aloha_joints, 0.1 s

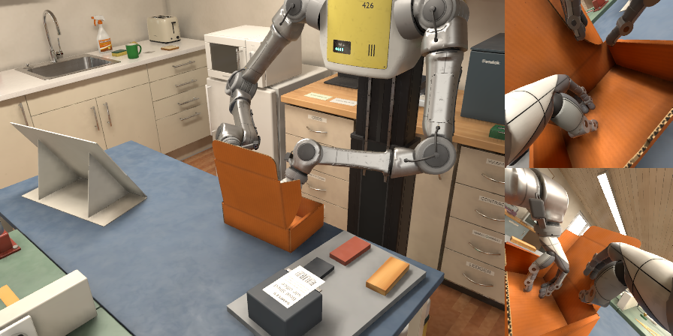R joints 12 41 -50 104 12 3 23, 560 -87 964, 44 55 -71, 44 55 71, 32, tips 15 27 135, 25 74 135, 7 76 136, -11 74 131. L joints 21 18 -58 98 -1 -69 54, 542 19 859, -2 0 -100, -97 25 2, 21, tips 15 -31 134, 25 -68 135, 7 -70 135, -12 -72 131. Torso joints 899. Base. Camera 1350 741 1592, -63 -63 -45, -68 73 -6
[0.371, 0.317, -1.009, 1.709, -0.015, -1.212, 0.938, 0.20, 0.015, -0.031, 0.134, 0.025, -0.068, 0.135, 0.007, -0.070, 0.135, -0.012, -0.072, 0.131, 0.204, 0.719, -0.874, 1.809, 0.213, 0.059, 0.396, 0.31, 0.015, 0.027, 0.135, 0.025, 0.074, 0.135, 0.007, 0.076, 0.136, -0.011, 0.074, 0.131, 0.899, 0.000, 0.000, 0.000]

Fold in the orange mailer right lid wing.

[0.371, 0.316, -1.013, 1.689, -0.002, -1.207, 0.933, 0.25, 0.016, -0.031, 0.134, 0.026, -0.076, 0.137, 0.007, -0.070, 0.136, -0.011, -0.070, 0.131, 0.274, 0.833, -0.962, 1.785, 0.258, 0.171, 0.437, 0.31, 0.014, 0.027, 0.135, 0.025, 0.074, 0.135, 0.007, 0.075, 0.136, -0.011, 0.077, 0.132, 0.898, 0.000, 0.000, 0.001]
